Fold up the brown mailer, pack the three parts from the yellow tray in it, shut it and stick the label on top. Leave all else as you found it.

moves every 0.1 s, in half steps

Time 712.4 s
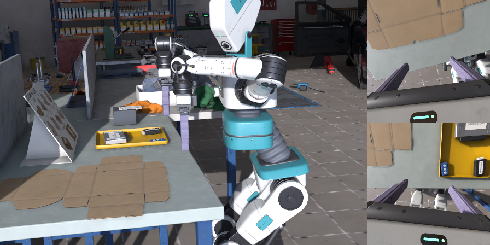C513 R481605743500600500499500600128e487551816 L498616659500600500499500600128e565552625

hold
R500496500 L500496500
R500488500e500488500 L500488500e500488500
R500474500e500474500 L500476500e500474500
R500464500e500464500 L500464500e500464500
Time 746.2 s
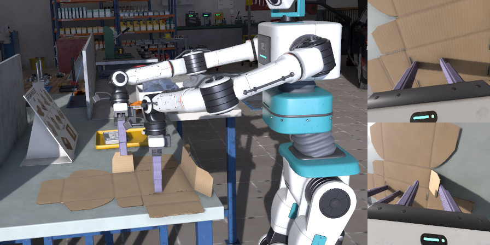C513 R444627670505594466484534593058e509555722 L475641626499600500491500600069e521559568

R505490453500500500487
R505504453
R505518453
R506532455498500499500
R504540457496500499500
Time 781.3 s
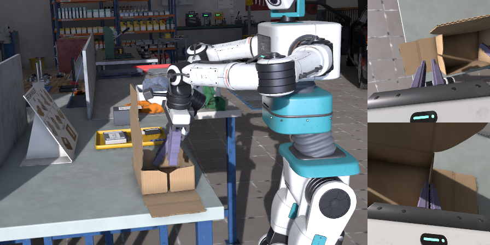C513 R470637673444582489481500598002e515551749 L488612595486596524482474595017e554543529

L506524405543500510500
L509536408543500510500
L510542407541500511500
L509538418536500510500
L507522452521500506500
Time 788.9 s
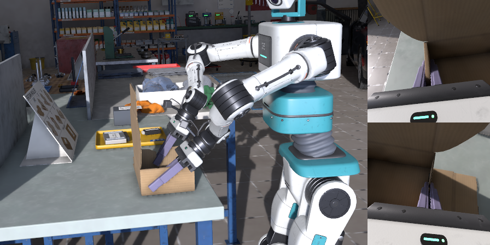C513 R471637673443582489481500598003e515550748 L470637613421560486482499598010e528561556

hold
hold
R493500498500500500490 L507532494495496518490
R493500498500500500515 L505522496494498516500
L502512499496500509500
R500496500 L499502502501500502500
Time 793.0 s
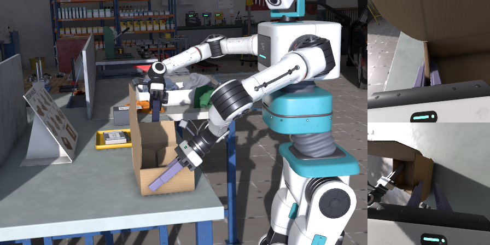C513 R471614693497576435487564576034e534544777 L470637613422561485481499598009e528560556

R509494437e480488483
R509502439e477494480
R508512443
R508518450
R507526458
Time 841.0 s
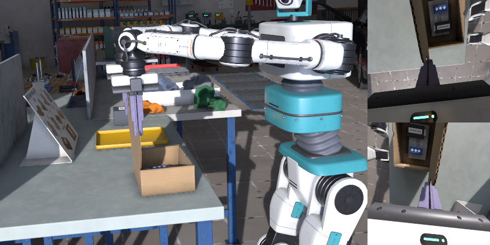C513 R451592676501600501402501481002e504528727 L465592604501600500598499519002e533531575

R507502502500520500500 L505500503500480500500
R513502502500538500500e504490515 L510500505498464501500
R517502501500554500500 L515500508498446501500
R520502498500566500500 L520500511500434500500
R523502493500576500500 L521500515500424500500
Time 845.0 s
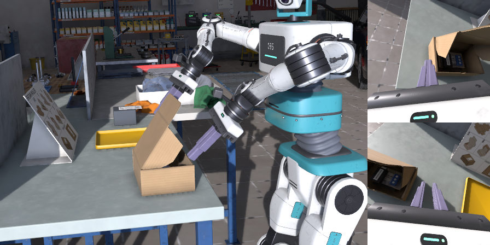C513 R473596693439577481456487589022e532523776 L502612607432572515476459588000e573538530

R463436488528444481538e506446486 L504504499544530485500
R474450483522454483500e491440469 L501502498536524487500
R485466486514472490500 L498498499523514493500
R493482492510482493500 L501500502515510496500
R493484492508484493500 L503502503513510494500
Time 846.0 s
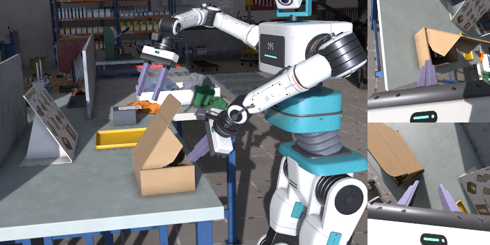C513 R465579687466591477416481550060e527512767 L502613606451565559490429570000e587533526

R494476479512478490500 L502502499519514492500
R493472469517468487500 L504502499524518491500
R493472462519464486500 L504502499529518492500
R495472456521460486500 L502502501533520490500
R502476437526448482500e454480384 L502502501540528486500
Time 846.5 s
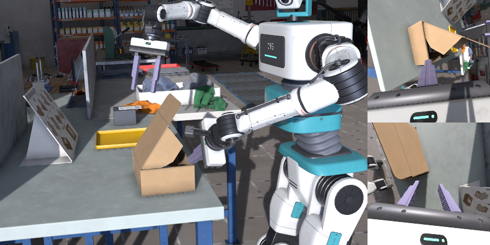C513 R463572678483597484403486520060e518507751 L503613606467551579493415552000e588548525

R511484418531440478500e456484355 L502500499546530487500e453574526
R519494407526450482500e465498360 L500498500531518491500
R524498405516468489500e480504381 L502500499510506497500
R526498409507486496500e495502404
R520500419e502502427
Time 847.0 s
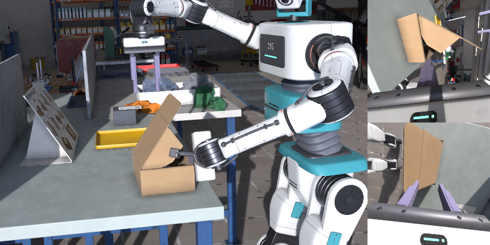C513 R469570654501600500402501481060e511506716 L503613606482534592494406534000e581558529

R511500451e501502462
R502500485498500501500e500500492
hold
hold
hold
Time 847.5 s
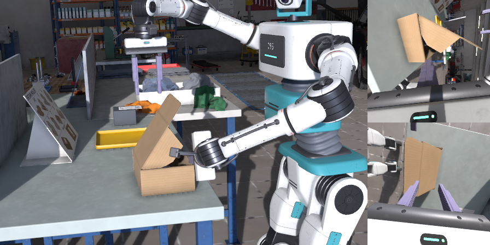C513 R470570648500600500402500481060e511506711 L503613606482534592494406534000e581557529

R503502495 L501502504
R513508473 L496506522e497516505
R525514449 L491512542e491528511
R529516435 L492516550e487530514
R526516440 L492516552e486530515
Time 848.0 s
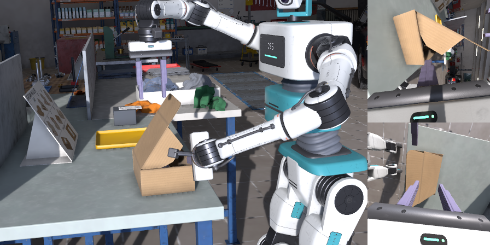C513 R475572638500600500402500481060e512507704 L502616614482534592494406534000e580562531

R517510464 L490516553e486530517
L489516549e487532518
L494518529e492526515
R502504501 L498522509e498520509
R526518505 L500516500
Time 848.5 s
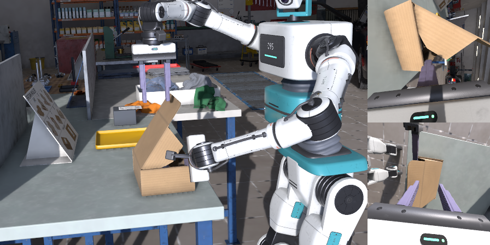C513 R477574634500600500402500481060e512508700 L500620623482534592494406534000e577570535

R551536510
R560550512e496494537
R560556512e498496528
R551558510
R540560507
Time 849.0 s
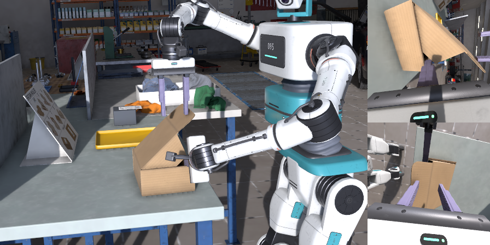C513 R492587637499600500402499481060e511507709 L500620623482534592494406533000e577570535

R524562505
R511560501500500500500
R496556499500500508500e496510493
R485550498497500518497e502496493
R476542497495500526500e505492494
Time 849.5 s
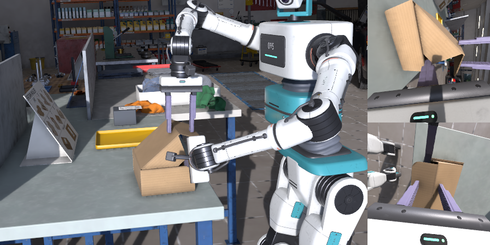C513 R494600637493600498402492481061e510509709 L500621623482534592494406533000e577570535

R470542496496500530489e505492490
R468536497493500542500e515476479
R476524497493500546506
R490510501500500506500
R502498501508500462500 L501504498
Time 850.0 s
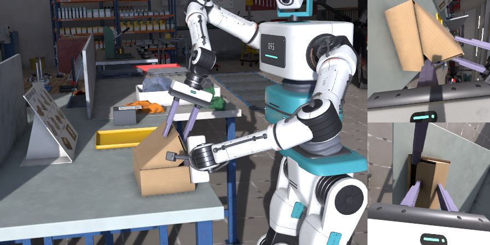C513 R489604636464593493409464482051e513504705 L500621623482534592494406533000e577570535

R509482504508500456500 L501498498
R509470502504498472500 L502490493e507498496
R504476501500500487500 L506480471500500500500e521502492
R500490500 L505476446498500499500e528498488
L482492424482500497500
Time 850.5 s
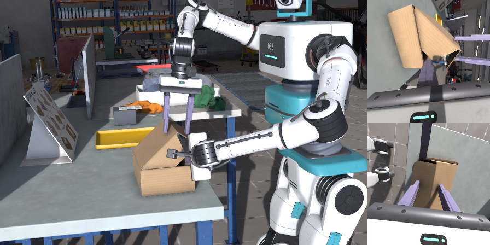C513 R491600637487599497403487481058e510508709 L501618619482534592493406534000e581570533

L452510414465500494500
L416518433458500491500
L390522459456500492500
L378524473456500492500
L379522479456500492500e378464590
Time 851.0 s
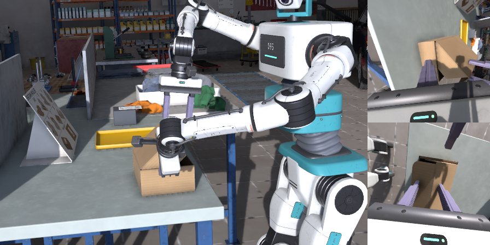C513 R491600636487599497403487481059e510508709 L478621601486567573487425565000e560562542

L399518498469500494500e398470594
L419518515483500499500e423484593
L433522528488500501540
L450522565492498500540
L468524603496498501540
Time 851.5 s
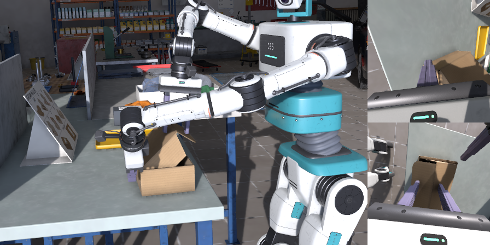C513 R491600636487599497403487481059e510508709 L457626607489578561485438577008e538558567

L477526621499500502540
L483522620499500502520
L499514584
L516506541e506500477
L515502510
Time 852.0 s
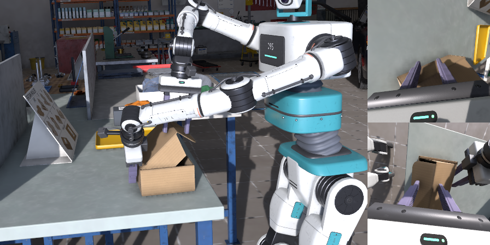C513 R491600637487599497403487481058e510508709 L455631631488579560485439578049e535561577

L507500502502500499500
hold
hold
hold
R499514498498500509500
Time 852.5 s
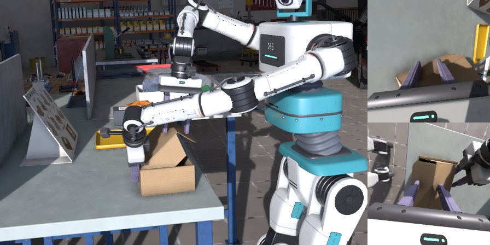C513 R491600636487599497403487481058e510508709 L456631632488579561485438577049e536561576

R499528498497500518500
R496530499497500526500e512480484
R489524499495500533493e518470476
R489522499493500542500
R494522500493500548500
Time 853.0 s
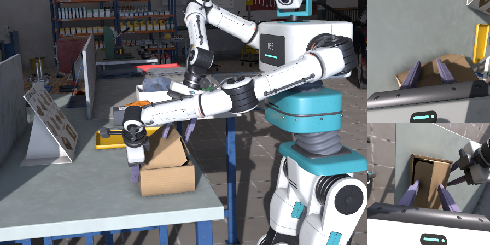C513 R490606636465593493408464482059e514502703 L456631632488579561485438577049e535561576

R501526502493500542500
R507530502492500531500
R511534503496500522503e495532462
R511530503499502511510e485540484
R512518505505502476500e480518531
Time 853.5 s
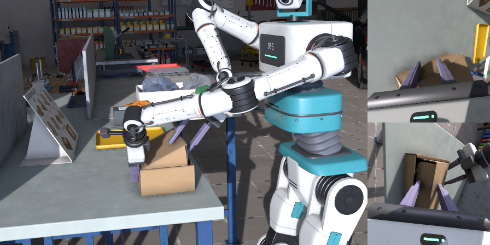C513 R492614637438577488424437485053e516506692 L456631632488579561485438577049e535561576

R514504506512502442522e478502567
R518492505513502430500e473516572
R525492501511500430500e470542553
R525502499507498446500e475548528
R523518500503498466500e483540507
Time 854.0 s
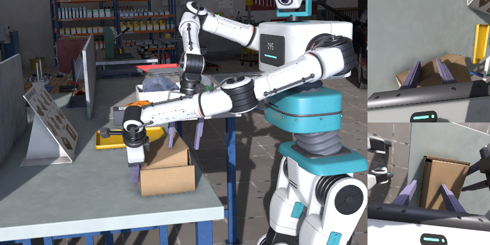C513 R497613638488599498402488481075e509513706 L456631632488579561485438577049e535561576

R519530501502500485500
R513534502
R509532502
R504528501
R502522501
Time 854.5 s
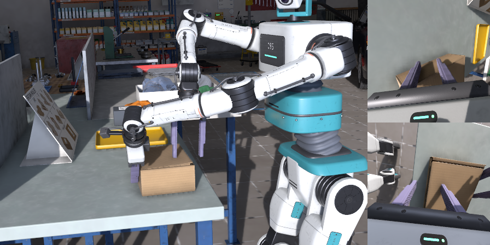C513 R500621638495600499402495481075e507518705 L456631632488579561485438577049e536561576

L498498499
R501484502 L484494496
R499458502 L473486493
R490440517 L478460488497496505500
R486438531e509462539 L492432479494494508460
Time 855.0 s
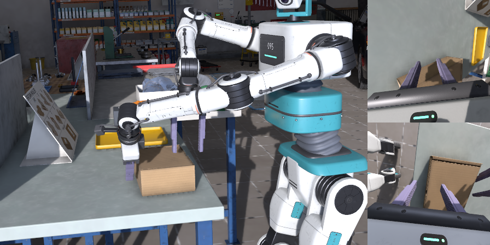C513 R499615640495600499402495481075e508515709 L452627631487579560485439577049e534558579

R490460524 L507422467495492510460
L518426461496492509460
R498500501 L532442451496492509500
L547456447495492510471e554464407
L558464443495494510500e565466410
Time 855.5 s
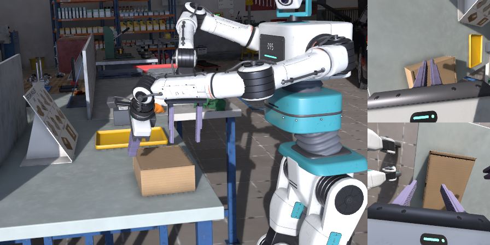C513 R498609643495600499402495481075e508512712 L459609619474580553484442580009e545548553

L558468448496494509500e567472422
L539482468
L514496490500500500500
hold
hold
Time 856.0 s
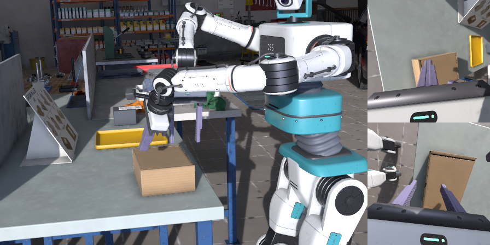C513 R498609643495600499402495481075e509512712 L467605611468580551484443580000e555544542

hold
hold
R466496512499486504500
R430492525497474511500
R414490533494470514500e497502547
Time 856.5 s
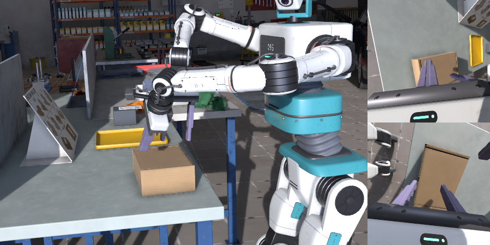C513 R488608646490599496406489469075e508513716 L467605611469580551484443580000e554544542

R412490534494468514500e498504549
R404488536492468515500e497514555
R400490542492468515460e499522561
R394490552490468515460e502524564
R392492559487468518460e506530569
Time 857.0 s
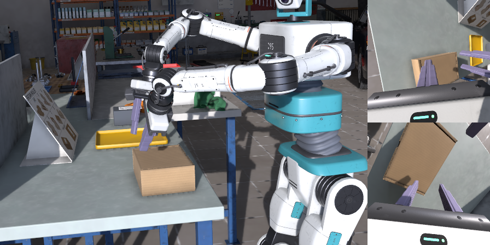C513 R460605658480596483422473444054e507517731 L467605611469580551484443580000e554544543

R389494570485470521468e509536574
R391496582483474522500e514540575
R396502595482480524500
R406506605481486526500
R416510612481494526500
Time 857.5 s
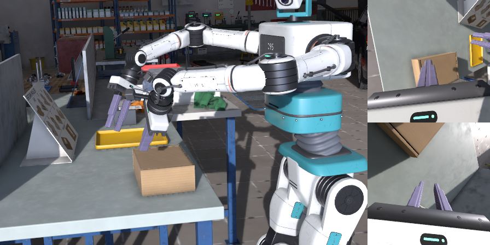C513 R432606683465586462442448437032e512530753 L467605611469580551484443580000e554544543

R428514617481500528500e540546574
R440518617482506530500
R453518616484512530500
R462520611487514527500
R468520605488516524500
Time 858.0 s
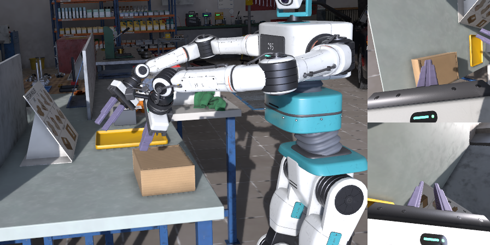C513 R418611714442567454454426451032e523543771 L467605611469580551484443580000e554544543

R473520600490518524500e537532533
R477518592492516523500
R479516585495516520500
R483518578497516518500
R489510549497510511500
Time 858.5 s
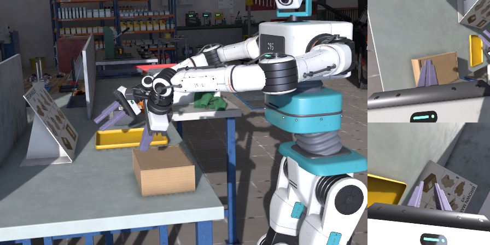C513 R412615736425553460461416462032e532554777 L467605611469580551484443580000e554544543

hold
hold
hold
hold
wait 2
R501502498
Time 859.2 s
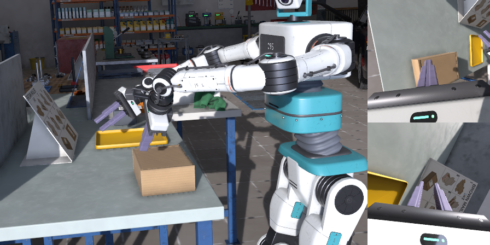C513 R412616738424551461462415463032e533555778 L467605611469580551484443580000e554544543

hold
hold
hold
B499500497
B496500489
B491500477
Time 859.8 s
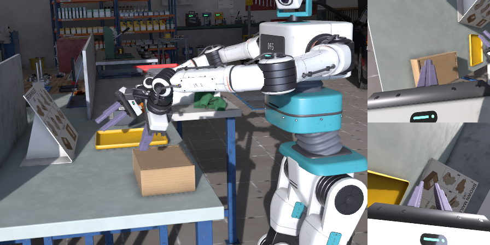C513 R413616741423551462462415463032e535555779 L467605613470580552485443581000e553544543

R501498504 B486500464
R504498505 L501498504 B482501454
B478501445
B475502437
R501498502 B473502430
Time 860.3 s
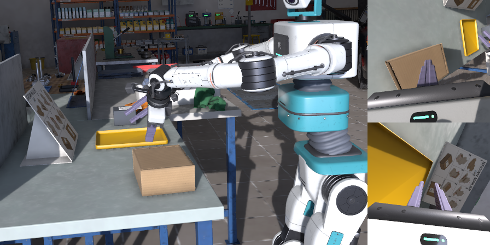C513 R442616777417551477455415471032e568555791 L470605642480580556501443582000e543544557

R501500502500502500500 B472502426
R501500502 L501500502 B471502425
B471502425
B471502427
L499500498 B473502431
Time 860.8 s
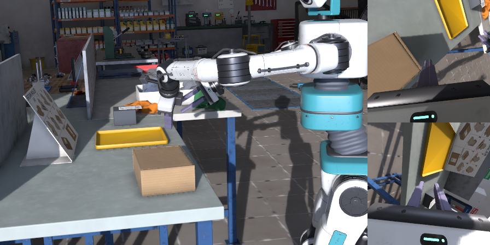C513 R492616816414551499449415484032e623555798 L484605679495580560522443579000e531544580

R499500498 B476501438
B479501445
B482501454
R498500499 L499500498 B486501465
B491500477
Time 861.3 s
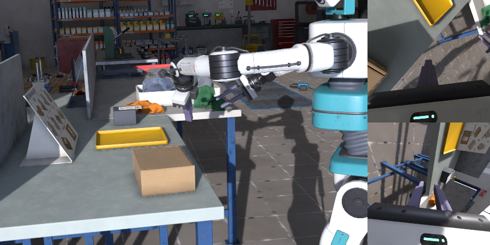C513 R542616839416551518447415496032e660555793 L504605706508580559539443572000e528544597

R496502499 L497500497 B496500489
R494502500500498500500 B503500498
B512500503
R498502501 L498502501 B523500504
B533500504
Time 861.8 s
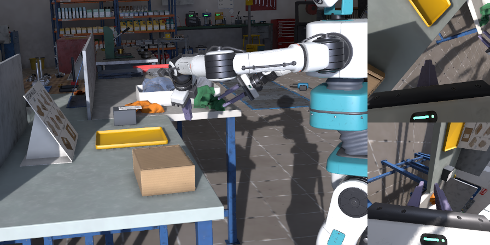C513 R540615842416551519447415496032e658556794 L501604709509580559540443572000e523544600

B542500505
B550500507
B556500508
B561500508
B564501509
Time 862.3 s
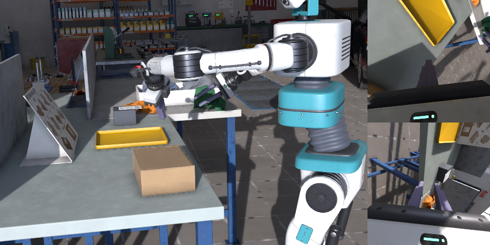C513 R510616852416551517447415494032e629555808 L474605718507580559538443573000e500544610

B566501509
B565501509
B563500509
B559500508
B553500507
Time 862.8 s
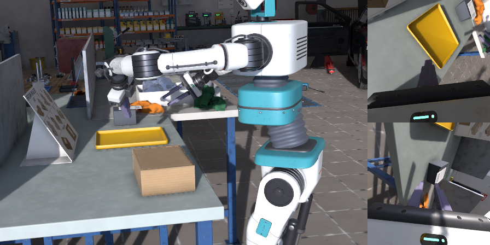C513 R472616864415551514448415493032e592555823 L440605729505580560535443574000e470544621

B546501507
B537501506
B528500504
B518500502
hold
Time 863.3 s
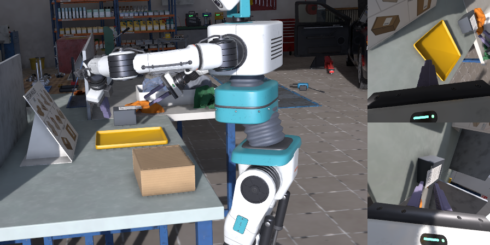C513 R451616869415551512448415492032e572555831 L422605734505580560534443575000e454544627

hold
hold
hold
hold
hold
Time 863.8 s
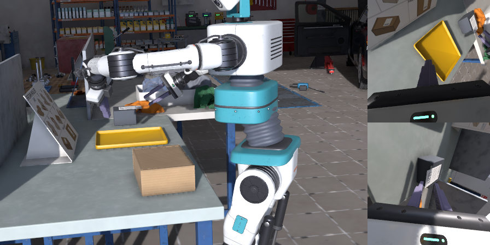C513 R451616869415551512448415492032e573555831 L422605734504580560534443575000e454544627

hold
hold
hold
R492512502
R487524504
R485530506500502500500
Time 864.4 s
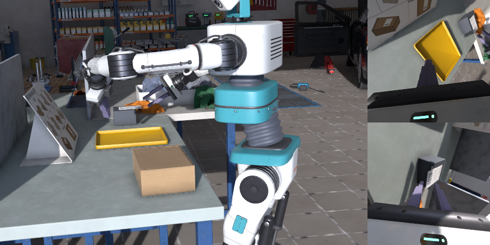C513 R450617869415551512448415492032e570558830 L422605734504580560534443575000e454544627

R483528507
R473518502
R465510496
R468500497
R479494498
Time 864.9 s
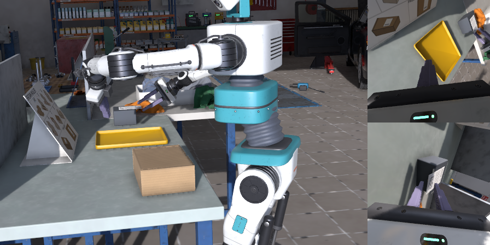C513 R442623869415551513448415492032e562562828 L422605734504580560534443575000e454544627

R487488500
R494488500500500500468
R498492501
hold
R500500500
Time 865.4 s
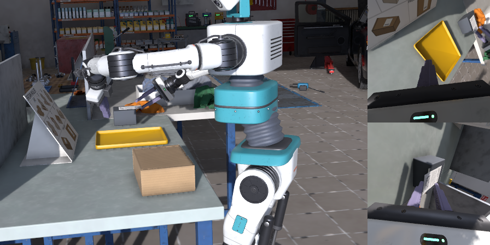C513 R440620869415551513448415492031e561561828 L422605734504580560534443575000e454544627

hold
hold
R502502499
R504492501
R506478500
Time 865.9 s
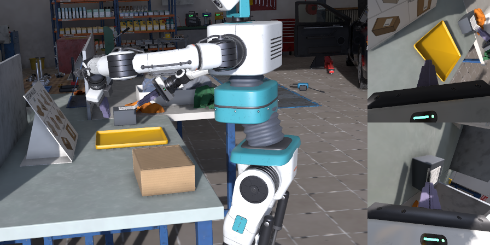C513 R440619869415551513448415492000e561561828 L422605734504580560534443575000e454544627

R509462502
R509448502
R513434500
R512422497
R493430475502498493500
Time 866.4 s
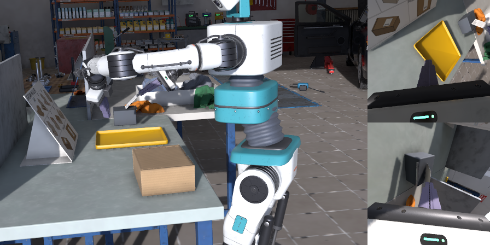C513 R443604869415551513448415492000e567551831 L422605734504580560534443575000e454544627

R471448452502496487500
R460456441502496485500
R461456438504498484500e463448494 Le500500500
R460452435506498484500e460448491
R459450431506498484500e452452487
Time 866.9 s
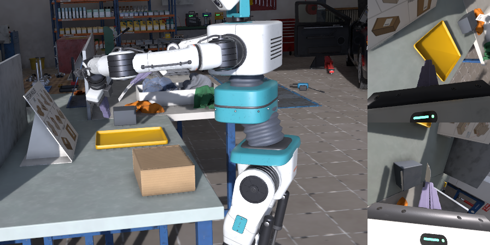C513 R434590854422562513437423487000e559536830 L422605734504580560534443575000e454544627

R458450421506500484500
R458448414506502484500
R458450406506502486500
R462454397507504488500e437450464
R468460389508510491500e440448459
